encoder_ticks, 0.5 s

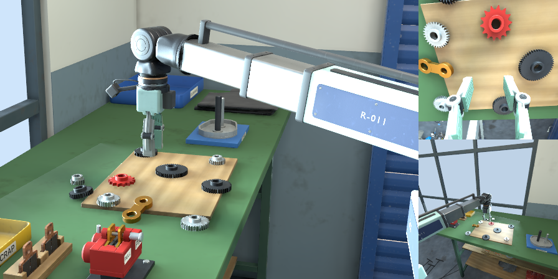R joints 23 97 106 134 0 -97 -23, 687 -275 931, 0 0 -100, 0 -100 0, 47. Torso joints 583. Base. Camera 283 982 1350, 21 -93 -29, -97 -22 2
2314,3151,106,134,2051,944,1781,47,583,0,0,2048

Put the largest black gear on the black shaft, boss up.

2407,3126,126,153,2047,970,1689,47,583,0,0,2048
